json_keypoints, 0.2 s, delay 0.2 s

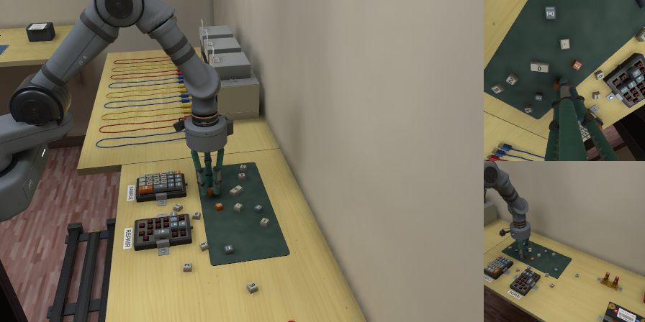R 553 62 30, 1 1 -100, -5 -100 -1, 22. Base. Camera 486 -831 687, 14 83 -54, 98 -17 -1
{"arm": {"points": [552.7, 61.3, 149.7, 554.4, 82.9, 29.9, 552.2, 41.0, 29.6]}, "base": [0.0, 0.0, 0.000]}

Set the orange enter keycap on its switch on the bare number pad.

{"arm": {"points": [507.8, 22.4, 180.2, 511.2, 41.3, 60.2, 504.6, 3.7, 60.2]}, "base": [0.0, 0.1, 0.000]}
